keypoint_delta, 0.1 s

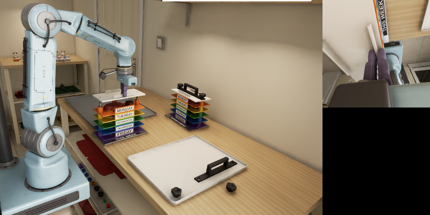R -145 334 1019, 0 100 -1, 61 0 -79, 3. Base. Camera 546, 2 36 93, 100 -6 0

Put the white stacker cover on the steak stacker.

R499503498503499498497499505
